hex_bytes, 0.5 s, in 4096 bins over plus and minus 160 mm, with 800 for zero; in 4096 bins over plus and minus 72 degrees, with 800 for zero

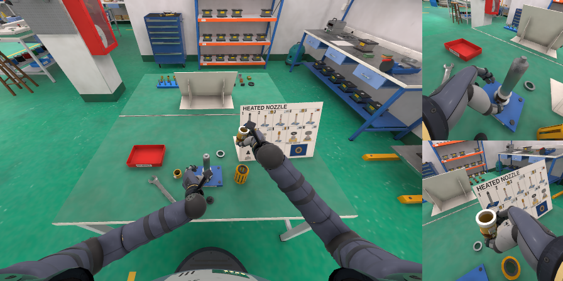R 132 475 428, -51 71 48, 68 0 73, 30, tips 15 24 124, 23 70 125, 6 69 125, -10 43 56, -22 41 51. L -43 602 337, 43 71 56, 79 0 -61, 63, tips 15 -8 124, 23 -86 125, 6 -86 125, -10 -40 66, -21 -39 59. Base. Head 0 48. Camera 685, 0 74 67, 100 0 0

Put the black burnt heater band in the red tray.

800800800800800800D738008008008008008008008008008008008008008008008017FB8F98008008007A980479780180082F80080082F8008018017EA7FE8007F4800800800800800
